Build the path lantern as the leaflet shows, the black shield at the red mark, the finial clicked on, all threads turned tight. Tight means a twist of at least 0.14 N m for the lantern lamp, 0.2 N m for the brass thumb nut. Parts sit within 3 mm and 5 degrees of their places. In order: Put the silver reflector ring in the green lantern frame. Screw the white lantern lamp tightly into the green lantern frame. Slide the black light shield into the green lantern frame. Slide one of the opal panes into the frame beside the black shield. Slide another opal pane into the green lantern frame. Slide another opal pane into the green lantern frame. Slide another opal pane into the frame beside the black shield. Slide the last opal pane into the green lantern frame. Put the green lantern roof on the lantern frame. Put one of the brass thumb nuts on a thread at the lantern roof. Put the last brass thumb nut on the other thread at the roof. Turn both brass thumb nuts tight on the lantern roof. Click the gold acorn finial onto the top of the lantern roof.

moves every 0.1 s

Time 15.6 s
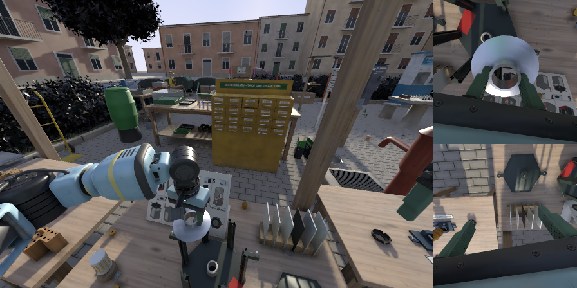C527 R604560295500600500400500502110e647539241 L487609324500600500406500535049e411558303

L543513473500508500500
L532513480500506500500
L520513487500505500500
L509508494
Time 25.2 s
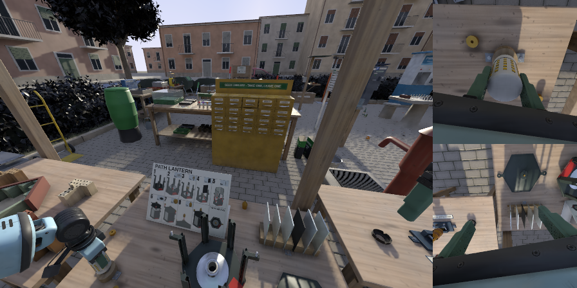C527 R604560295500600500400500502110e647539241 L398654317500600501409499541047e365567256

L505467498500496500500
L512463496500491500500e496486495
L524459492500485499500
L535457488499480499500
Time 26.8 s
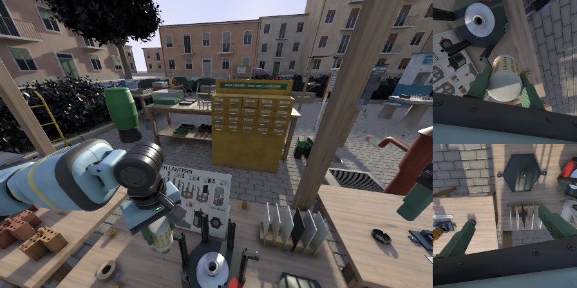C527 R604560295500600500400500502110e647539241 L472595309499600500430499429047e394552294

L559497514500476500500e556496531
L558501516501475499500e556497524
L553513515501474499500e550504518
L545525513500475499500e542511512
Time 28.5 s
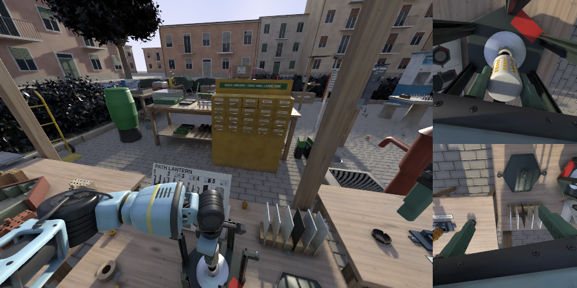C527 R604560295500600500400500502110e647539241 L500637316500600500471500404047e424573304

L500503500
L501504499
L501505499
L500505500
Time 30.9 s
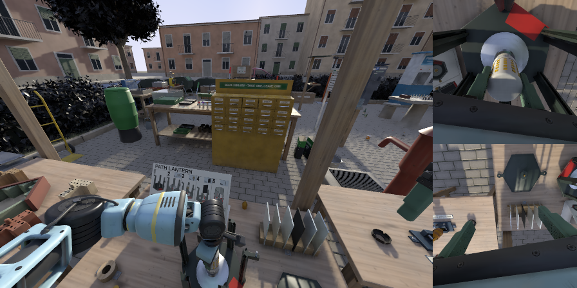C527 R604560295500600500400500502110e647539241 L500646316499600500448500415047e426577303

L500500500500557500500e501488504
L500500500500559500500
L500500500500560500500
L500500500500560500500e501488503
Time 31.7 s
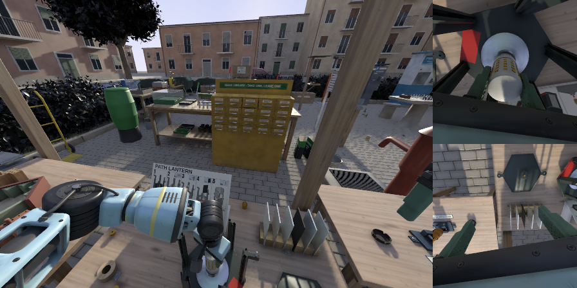C527 R604560295500600500400500502110e647539241 L500646316501600500427500569047e426568306

L499500499500557500500
L499500499500557500500e502491502
L499500500500556501500
L499500500500556501500
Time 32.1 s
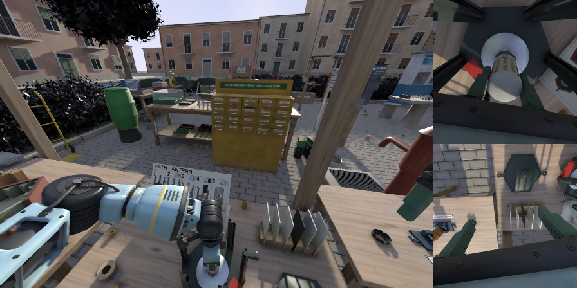C527 R604560295500600500400500502110e647539241 L500646316501600500504500600047e427565306

L499500500500557500500e502493501
L499500500500557500500
L499500500500556500500
L499499500500556500500e503493502
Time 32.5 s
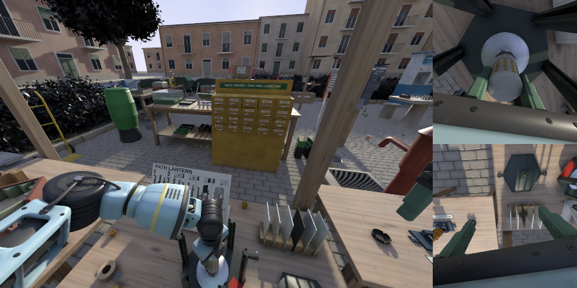C527 R604560295500600500400500502110e647539241 L500647316501600499578500562047e428563307

L499499500500556500500
L499499500501557500500
L499499501501557500500e504493501
L499499501500556500500
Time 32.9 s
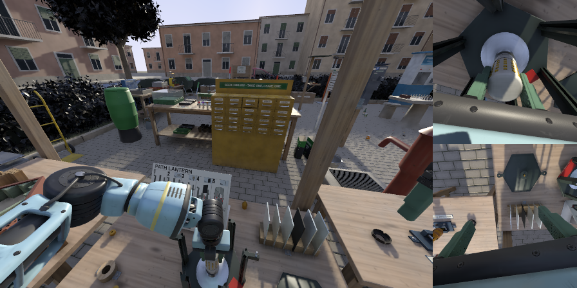C527 R604560295500600500400500502110e647539241 L500647316500600499598500482047e430560307

L499499501500557501500
L499499501500558501500e504494501
L499499501500540500500
L499499501501495500500
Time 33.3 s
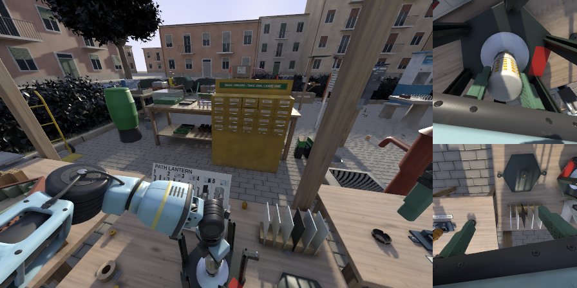C527 R604560295500600500400500502110e647539241 L500647316499600499568500427047e431558308

L499499501501458500510e497501499
L498499500500444500508
L499500500500443500500
L500502499500444500500e498504500
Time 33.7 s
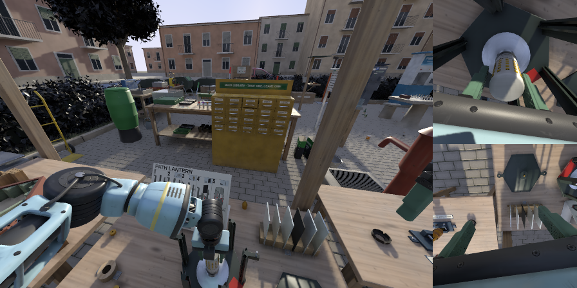C527 R604560295500600500400500502110e647539241 L500647316500600499600500500055e429560307

L501500500500443500500
L500499499500443500500
L500500499500444500500
L500501499500444500500e498504499
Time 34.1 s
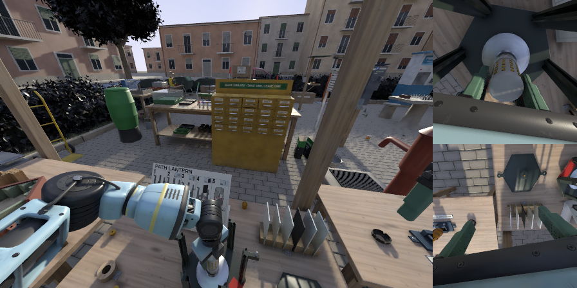C527 R604560295500600500400500502110e647539241 L500647316501600499566500575055e428562307

L500500500500443500500
L500499500501443500500
L500500499500444500500
L500500500500444500500e499506499
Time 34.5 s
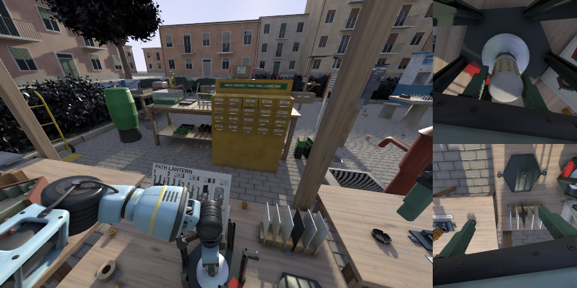C527 R604560295500600500400500502110e647539241 L500646315501600500486500599055e427565306

L500500501500443500500
L501500500500443500500
L500501499500444500500e499507499
L500500500501443500500
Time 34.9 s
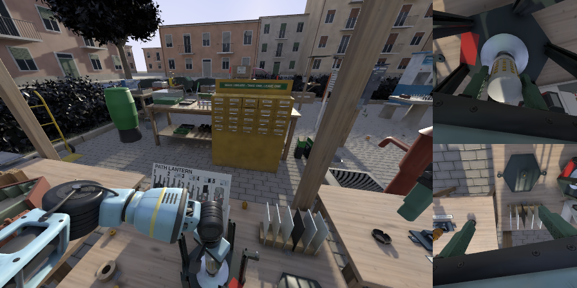C527 R604560295500600500400500502110e647539241 L500646315500600501416499554055e426568306

L500500500500441499500
L500500500500441499500e498509497
L500500501500441500500
L501500501500441500500
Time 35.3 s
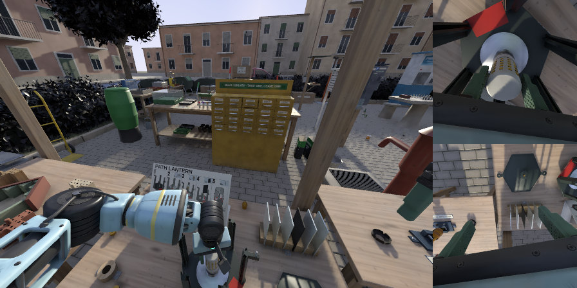C527 R604560295500600500400500502110e647539241 L500647316499600501405500469055e426572305

L500501500500441500500e499510498
L500500500501440500500
L499500500501441500500
L500500500500456499500e498507497
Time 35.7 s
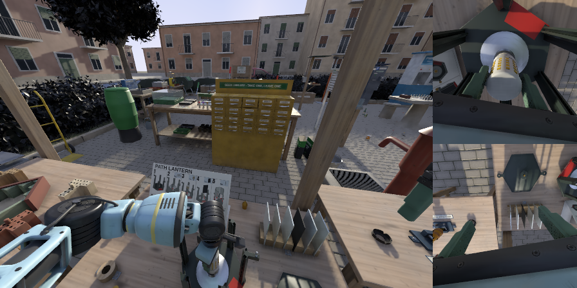C527 R604560295500600500400500502110e647539241 L500646316499600500463500407055e425577303

L500500500500480499500
hold
L500500500
L500500500500501500490
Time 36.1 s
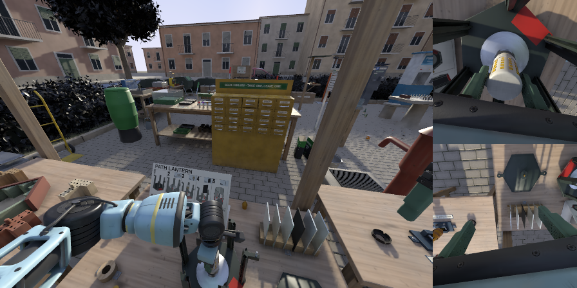C527 R604560295500600500400500502110e647539241 L500646316499600500472500404055e425578303

L500500500500516500500
L500500500500540501500
L500500499500555501500e502488504
L500500499500559500500
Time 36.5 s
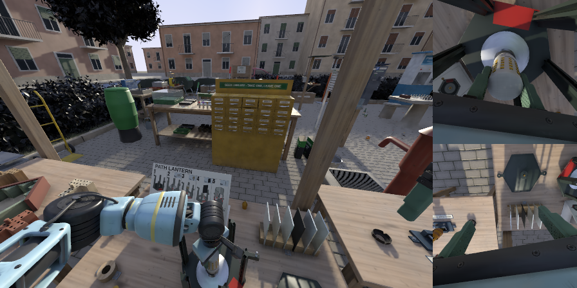C527 R604560295500600500400500502110e647539241 L500647316499600501422500438047e426575304

L500500499499559500500
L500500499499559501500e502488503
L499500499500560501500
L499500499500560501500
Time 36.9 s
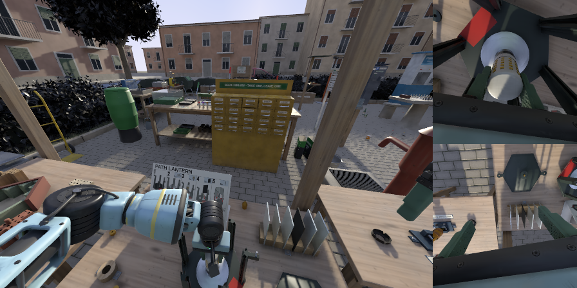C527 R604560295500600500400500502110e647539241 L500647316501600501403500523047e426571305

L499500498500559501500e501490503
L499500498500557501500
L498500499500557501500
L498500499500556501500e502490502
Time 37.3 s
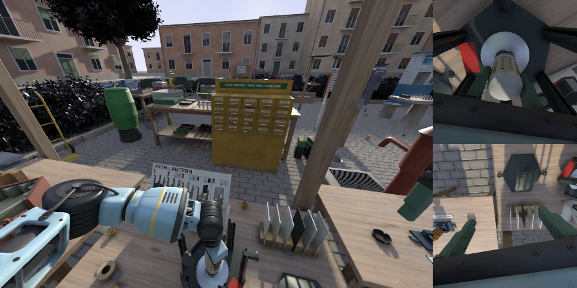C527 R604560295500600500400500502110e647539241 L501647316501600501455500589047e426567306

L498500499500556501500
L498500499500557501500
L498500499500557501500e502492501
L498500500500556501500
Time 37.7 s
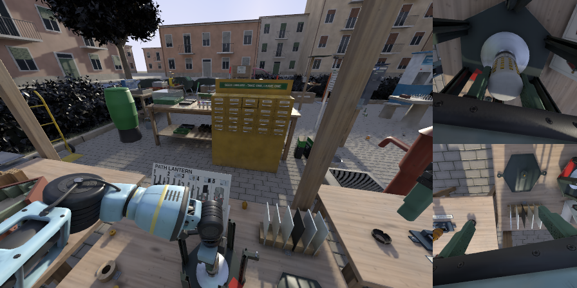C527 R604560295500600500400500502110e647539241 L501647316501600500538500593047e428564307

L498500500500556501500e502492501
L498500500500556500500
L498500500500556501500
L498500500500557501500e503492502
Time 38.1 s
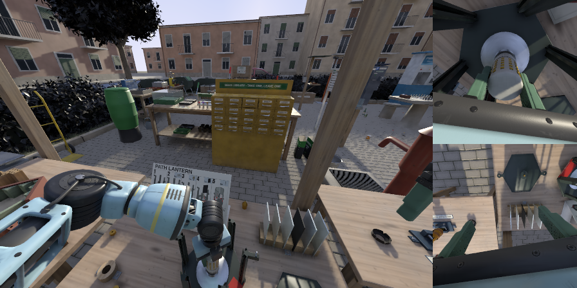C527 R604560295500600500400500502110e647539241 L500647316501600499595500532047e429562307

L498500501500557501500
L498500501500556501500
L498500501500556500500e503494500
L499500501500558501500
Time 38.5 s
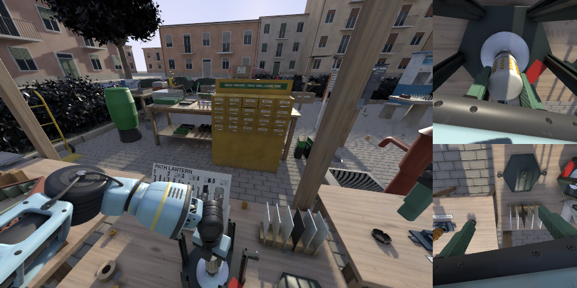C527 R604560295500600500400500502110e647539241 L500647316500600499586500450047e430559308

L499500501500553501500
L499500501500514500500
L499499500500469500508e499500500
L500499500500447500500
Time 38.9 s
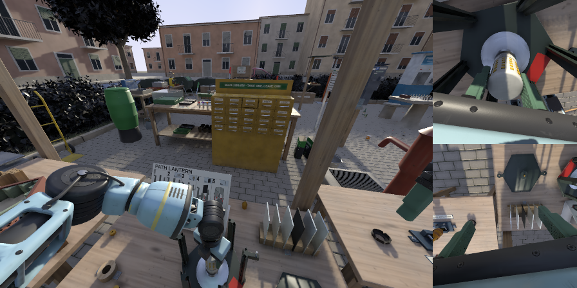C527 R604560295500600500400500502110e647539241 L500647316499600499586500450055e431559308

L500500500500442500500
L500501500500443500500e497505500
L500500500500443500500
L501499500500443500500
